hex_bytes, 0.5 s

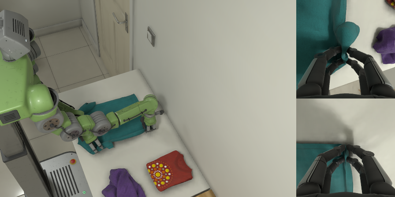R 76 1640 1032, 0 100 0, 43 0 -91, 0, tips 19 -7 147, 18 9 148, -18 7 147, -18 -9 147. L -203 1622 878, 42 88 -23, 39 -40 -83, 1, tips 18 5 147, 18 -12 146, -18 -10 146, -18 6 147. Base. Camera 1658, 4 79 61, 100 -5 0

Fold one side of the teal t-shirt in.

80879E73875C7FC800FF48008008008008008008008008008008008008427AE720800800800FFF800800800800800800800800800800800800800800800
